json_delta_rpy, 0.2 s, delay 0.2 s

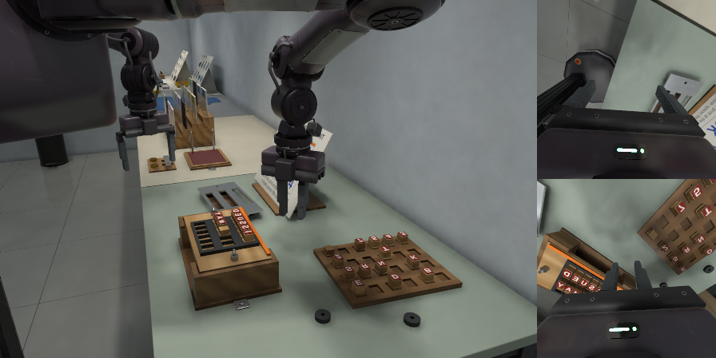R 411 -177 872, 0 0 -100, 35 -94 0, 28. L 330 256 891, 0 0 -100, 99 -13 0, 110. Base. Camera -87 -661 1203, 63 69 -36, 74 -67 -1

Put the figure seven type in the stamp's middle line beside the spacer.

{"right": {"position": {"x": 30.0, "y": -19.3, "z": -6.3}, "rotation": {"roll": -0.2, "pitch": -0.3, "yaw": -14.3}}}
